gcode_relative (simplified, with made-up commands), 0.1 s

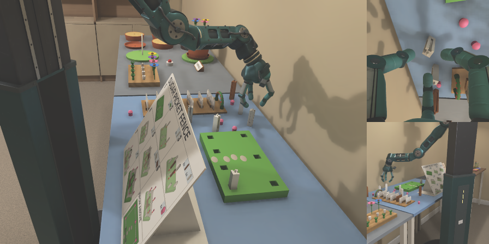R 489 366 106, 9 11 -99, -98 17 -7, 48, tips 0 -32 152, 28 16 152, -28 16 152. Base. Camera 504 -611 559, -24 83 -51, 95 30 5

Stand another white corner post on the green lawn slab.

G91 G1 X0.0 Y0.3 Z-5.2 A0.0 B0.0 C0.0 S48.4
